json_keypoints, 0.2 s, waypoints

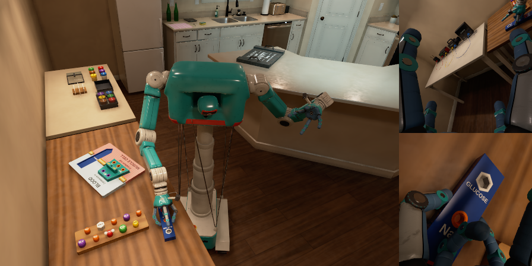R 616 -157 884, 60 21 -77, 33 -94 0, 44, tips 0 -31 124, 94 0 110, 0 27 124, 17 0 79. L 290 462 1253, 75 -65 -14, -66 -75 -3, 126, tips 0 73 123, 73 0 123, 0 -73 123, -73 0 123. Base. Camera 1370 -1 1904, -82 -2 -57, -4 100 3
{"right": {"points": [544.7, -183.0, 976.8, 605.5, -127.4, 883.9, 626.8, -187.5, 883.7], "thumb": [0.0, -30.7, 123.6], "index": [94.2, 0.0, 109.8], "middle": [0.0, 26.5, 124.2], "ring": [17.3, 0.0, 79.3]}, "left": {"points": [199.8, 539.2, 1269.6, 241.7, 406.5, 1250.5, 337.6, 516.6, 1254.9], "thumb": [0.0, 72.7, 123.1], "index": [72.8, 0.0, 123.1], "middle": [0.0, -72.8, 123.1], "ring": [-72.8, 0.0, 123.1]}, "base": [0.0, 0.0, 0.000]}

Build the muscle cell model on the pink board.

{"right": {"points": [544.5, -182.8, 977.7, 607.8, -134.4, 884.8, 623.9, -180.0, 884.6], "thumb": [0.0, -20.4, 121.2], "index": [94.3, 0.0, 109.8], "middle": [0.0, 10.2, 118.9], "ring": [17.2, 0.0, 80.2]}, "left": {"points": [199.7, 539.2, 1269.7, 241.6, 406.5, 1250.5, 337.6, 516.6, 1254.9]}, "base": [-0.1, 0.0, 0.000]}
